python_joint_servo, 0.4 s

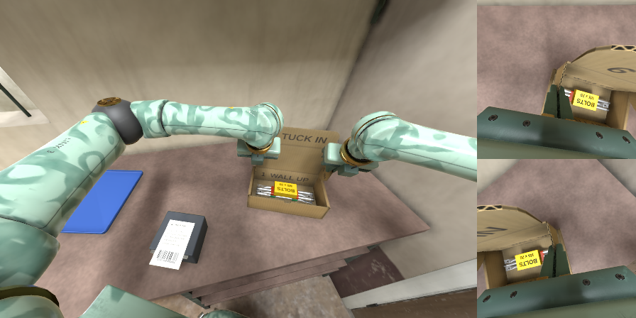R joints 99 41 -94 109 91 -91 98, 549 -163 1021, 46 2 -89, 3 -100 -1, 2. L joints 96 23 -90 104 96 -108 125, 528 66 1021, 45 5 -89, 14 -99 1, 2. Torso joints 336. Base. Head 15 43. Camera 147 22 1377, 70 20 -68, 27 -96 0
right.servo_j([1.728, 0.711, -1.646, 1.904, 1.595, -1.583, 1.704])
right.gripper.move(0.002)
left.servo_j([1.669, 0.396, -1.572, 1.817, 1.683, -1.887, 2.179])
left.gripper.move(0.002)
torso.move(0.336)
base.move(0.000, 0.000, 0.000)
head.move(0.270, 0.751)

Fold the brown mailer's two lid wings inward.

right.servo_j([1.593, 0.819, -1.697, 2.180, 1.108, -1.554, 1.968])
right.gripper.move(0.003)
left.servo_j([1.621, 0.394, -1.726, 2.055, 1.362, -1.978, 2.508])
left.gripper.move(0.003)
